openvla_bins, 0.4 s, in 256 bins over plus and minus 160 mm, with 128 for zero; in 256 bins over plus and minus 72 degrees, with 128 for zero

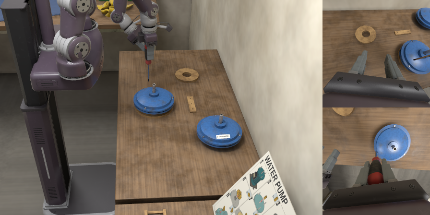R -54 -237 1681, -1 75 66, 29 64 -72, 31. L -56 -292 1867, 68 67 29, -26 59 -77, 48. Base. Camera 1080, 2 -79 -61

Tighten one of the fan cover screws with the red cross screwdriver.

120 139 129 123 113 117 4 128 128 128 128 128 128 131 128 128 128
